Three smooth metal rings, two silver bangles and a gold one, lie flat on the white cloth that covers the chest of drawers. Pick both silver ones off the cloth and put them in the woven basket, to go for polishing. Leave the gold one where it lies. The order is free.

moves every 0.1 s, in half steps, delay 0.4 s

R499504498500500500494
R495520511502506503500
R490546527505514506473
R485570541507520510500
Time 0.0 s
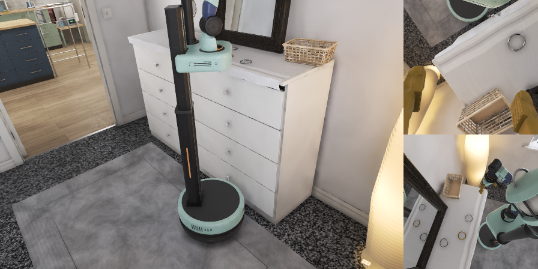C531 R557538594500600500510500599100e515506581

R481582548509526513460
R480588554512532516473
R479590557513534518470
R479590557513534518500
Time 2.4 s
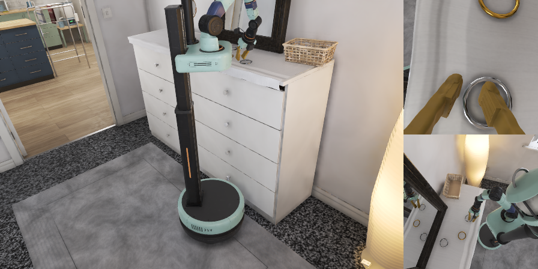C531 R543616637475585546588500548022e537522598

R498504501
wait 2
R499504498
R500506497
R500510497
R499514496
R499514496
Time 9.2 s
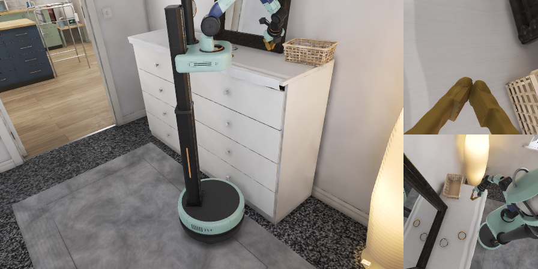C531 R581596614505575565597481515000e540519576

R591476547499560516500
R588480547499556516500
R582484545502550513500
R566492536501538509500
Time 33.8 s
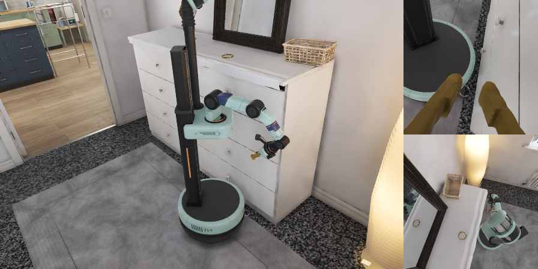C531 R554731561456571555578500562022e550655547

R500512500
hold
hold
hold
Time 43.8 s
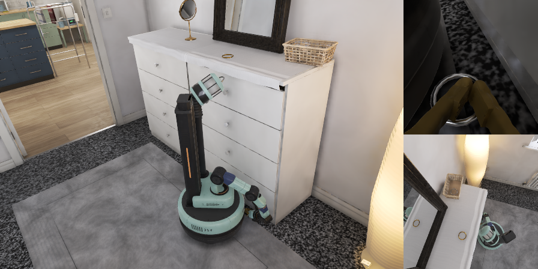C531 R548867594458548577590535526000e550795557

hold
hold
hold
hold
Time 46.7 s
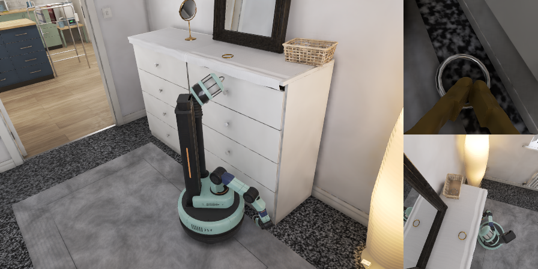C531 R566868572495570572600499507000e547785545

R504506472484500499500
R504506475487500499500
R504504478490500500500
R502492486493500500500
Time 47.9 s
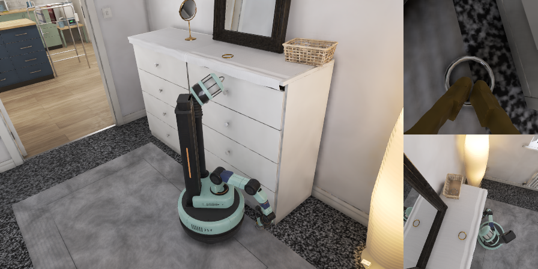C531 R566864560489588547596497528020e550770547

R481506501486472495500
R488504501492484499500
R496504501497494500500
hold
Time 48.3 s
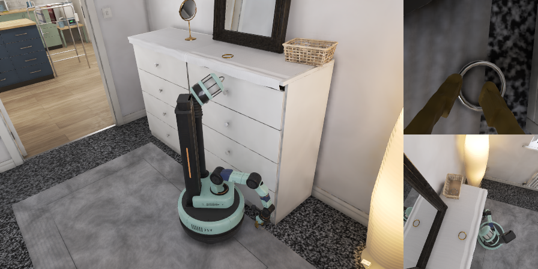C531 R562864560482594529582498556022e552764553

hold
R500502500
hold
R507502503501506502494
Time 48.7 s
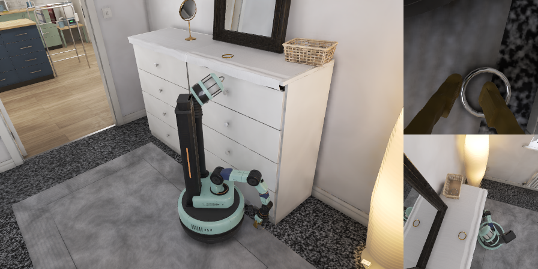C531 R560865560482595524578499562022e552763555

R520500508505516504500
R528500512511528505500
R528500512514538505500
R527500510514544505500
R527500510516546505500
R530502510516546505500
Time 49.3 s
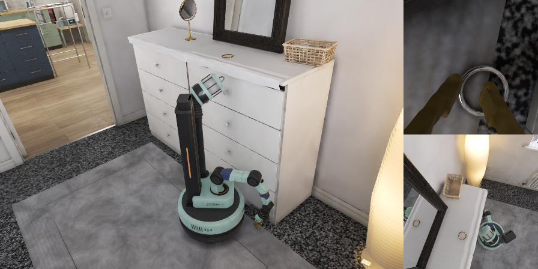C531 R563864561482594528583500556017e553765554

R533506511514544505500
R527512510511534505500
R516522505507518503500
R508526501
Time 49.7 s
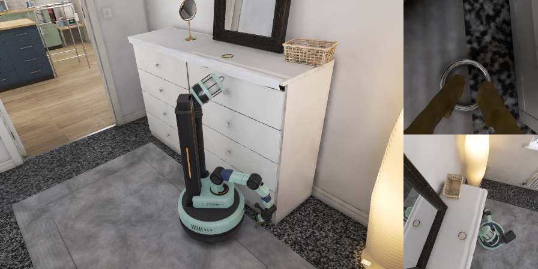C531 R569864564489590543596499527016e552769551

R503522500
R500514500
hold
hold
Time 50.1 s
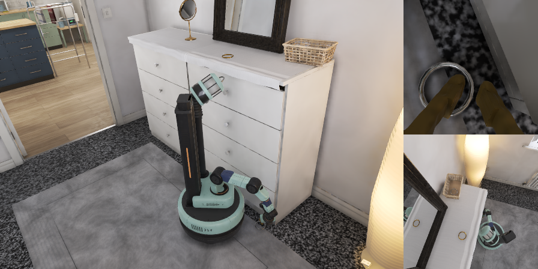C531 R573867565495587550600501507016e551775550

R502502499
hold
hold
hold
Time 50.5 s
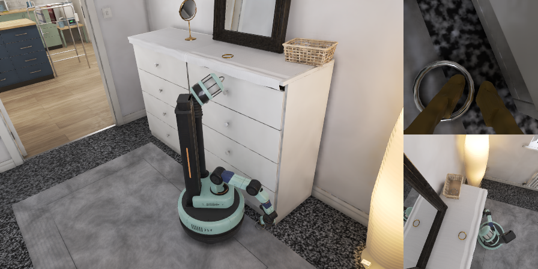C531 R573869566496587550600501507016e551777550

R504504499
R506506501
R503510500
R502510499500502500500
R502510499
R502510499
R500510500
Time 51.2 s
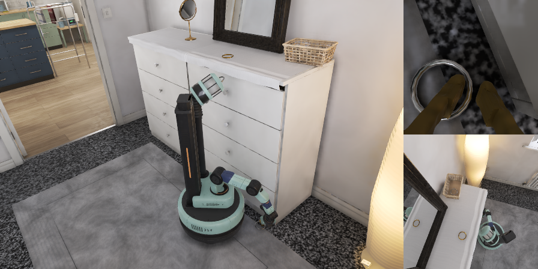C531 R574869566496587550600501508016e551778550

R500502500
hold
hold
hold
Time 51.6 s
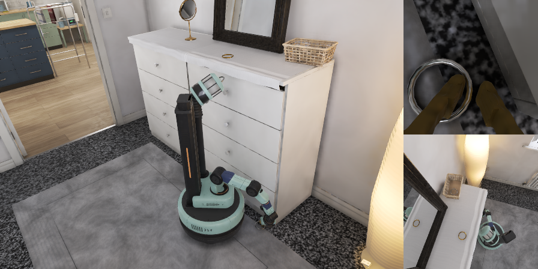C531 R574871566496587550600501507016e551779550

hold
hold
R502502499500500500484
hold
R500504500
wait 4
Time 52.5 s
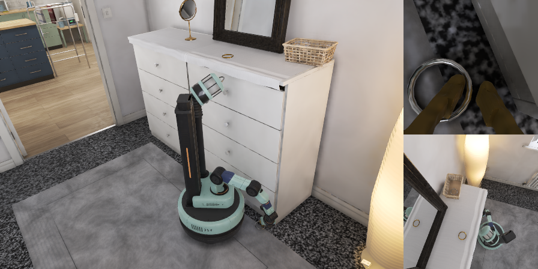C531 R574871566496587550600501507016e551779550

hold
R502500499
R502492499
R500482500
R499470498
R496458495
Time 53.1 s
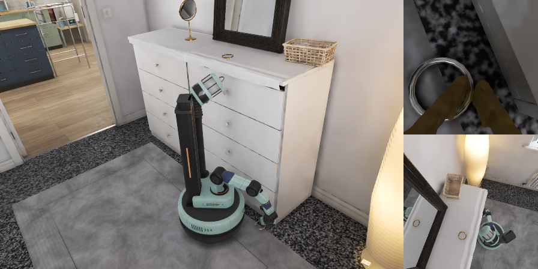C531 R574871566496587550600501507006e551779550

R487452485
R477452472
R469458461
R464468457
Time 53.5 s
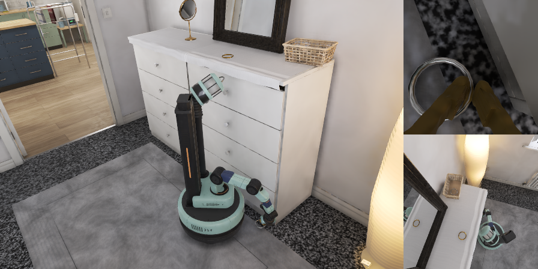C531 R574865565496587549600500506006e551772550

R465476459
R473482466
R483492480
hold
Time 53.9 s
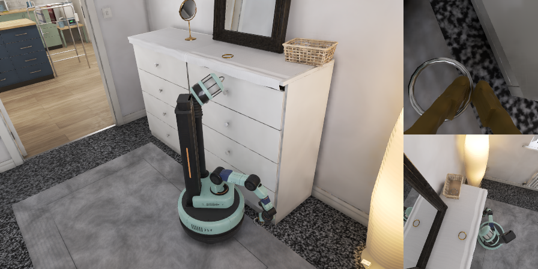C531 R569855559497587550600500506006e547762545

hold
hold
R500500500
R500496500e498488501
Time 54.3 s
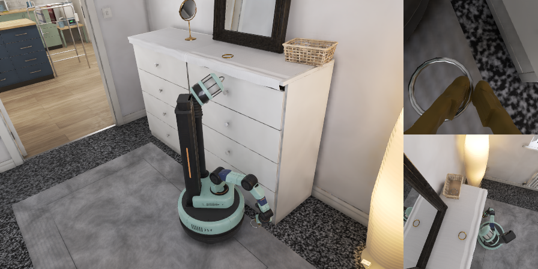C531 R564852553496587550600500507006e544760543

R502490499e498482501
R502482499e500474500
R500476500e500466500
R500470500e498460501
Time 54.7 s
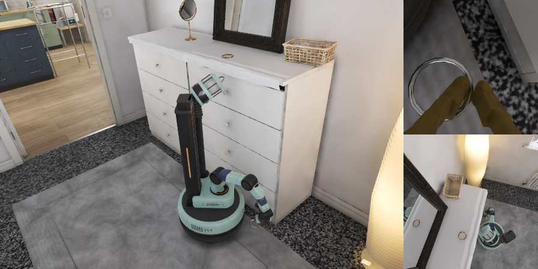C531 R564851553496587550600501507006e544760543

R500464500e498456501
R500456500e498450501
R500452500e497444502
R500450500e497444502
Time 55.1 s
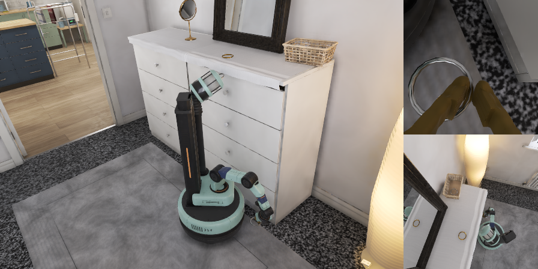C531 R564846553496587550600501507006e544754543

R500456500e498448501
R500458500e498450501
R500460500e498452501
R500460500e498452501
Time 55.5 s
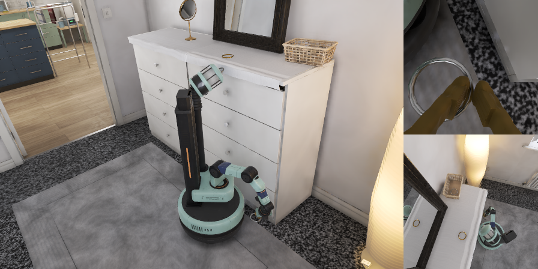C531 R564835553496587550600501507006e544744543

R500460500e498452501
R500462500e498454501
R500464500e498456501
R502464499e498458501
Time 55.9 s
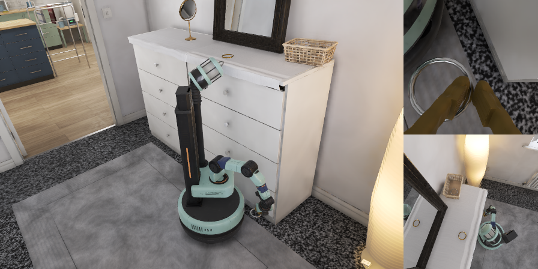C531 R564826553496587550600501507006e544735543

R502468499e500460500
R500464500e500454500
R500458500e498448501
R500458500e498448501
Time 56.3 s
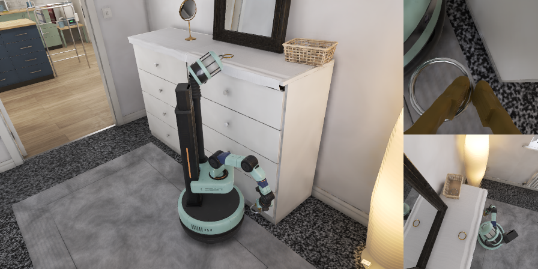C531 R564818553496587550600501507006e544726543

R500458500e498450501
R500458500e498450501
R500456500e498448501
R500458500e498450501
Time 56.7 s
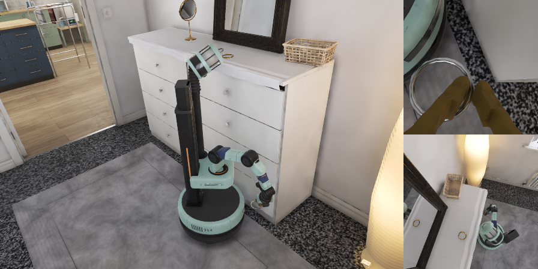C531 R564809553496587550600501507006e544717543

R500460500e498452501
R500462500e498454501
R500462500e498454501
R500462500e498454501
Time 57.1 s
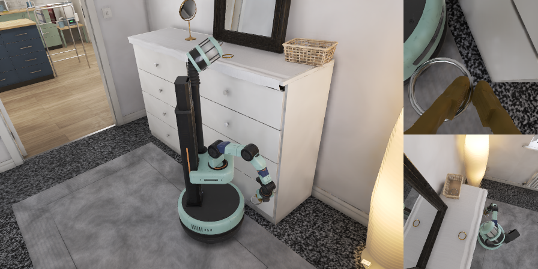C531 R564799553496587550600501507006e544708543

R500464500e498456501
R500468500e500458500
R500460500e498452501
R502458499e498450501
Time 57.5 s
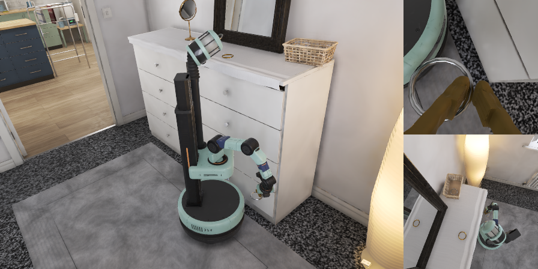C531 R564791553496587550600501507006e544699543

R502458499e498452501
R500464500e498456501
R500466500e498458501
R500468500e498458501
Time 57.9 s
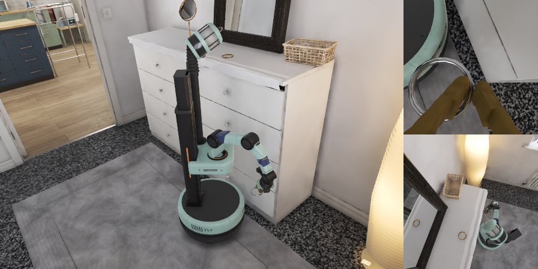C531 R564782553496587550600501507006e544691543

R500466500e498456501
R500464500e498456501
R500464500e498456501
R500464500e498456501
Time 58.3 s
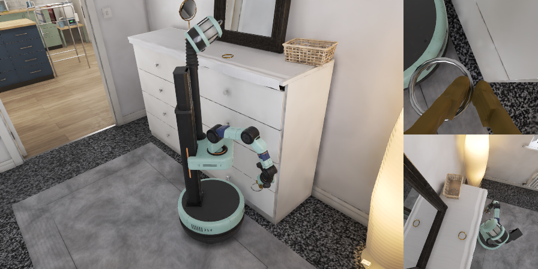C531 R564774553496587550600501507006e544683543

R500464500e498456501
R500466500e498456501
R500464500e498456501
R500466500e498458501
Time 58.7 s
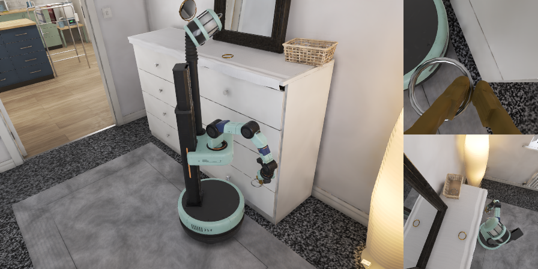C531 R564766553496587550600501507006e544675543

R500466500e498458501
R502470499e500462500
R502476499e500466497
R500484500e500472497
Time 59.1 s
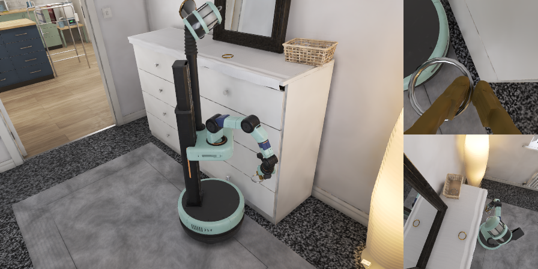C531 R564758553496587550600501507006e544667543

R500490500
R500496500
hold
hold
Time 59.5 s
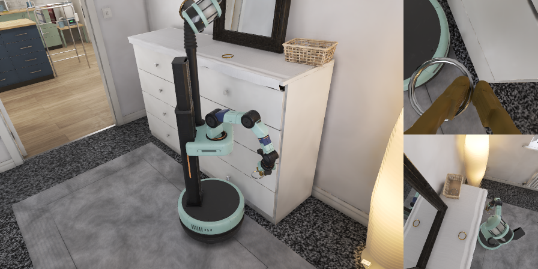C531 R564753553496587550600501507006e544661543

hold
R500500500
R500496500
R500490500e498482501
R500482500e497474500
R499476498e499468498
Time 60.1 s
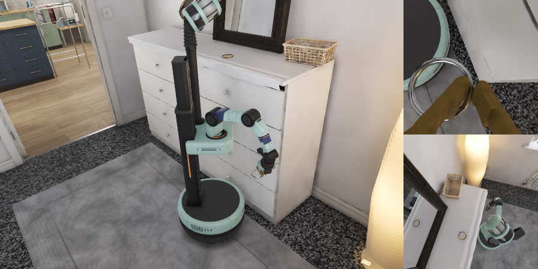C531 R564752553496587550600501507006e544660543

R500470500e499462498
R500464500e498456501
R500458500e497452502
R500454500e497450502
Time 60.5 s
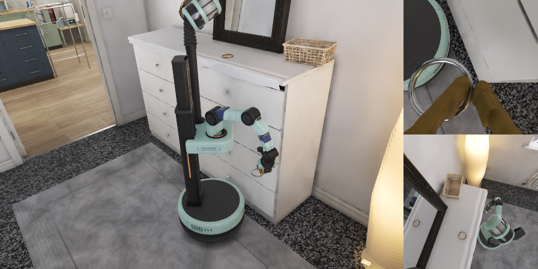C531 R564749553496587550600501507006e544656543

R502458499e498452501
R500460500e500454500
R500460500e498452501
R500462500e498454501
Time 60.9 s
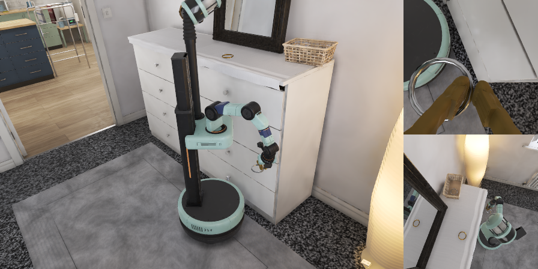C531 R564740553496587550600501507006e544647543

R500464500e498456501
R500466500e498458501
R500466500e498458501
R500466500e498458501
